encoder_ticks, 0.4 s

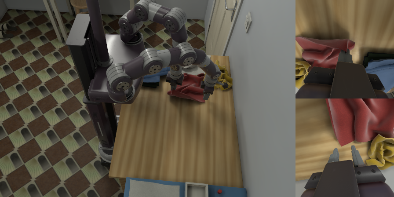R joints -24 71 10 62 4 37 -157, 520 25 867, -1 4 -100, 4 100 4, 42. L joints -29 38 37 104 6 1 -80, 324 45 880, 0 0 -100, -98 22 0, 3. Torso joints 820. Base. Camera 267 -903 2140, -6 56 -83, 100 10 -1
1774,2855,2163,2749,2088,2470,265,42,1721,2485,2465,3234,2118,2055,1136,3,820,0,0,2048

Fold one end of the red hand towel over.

1753,2903,2150,2701,2108,2477,271,42,1688,2431,2578,3186,2204,2045,1219,2,820,0,0,2048
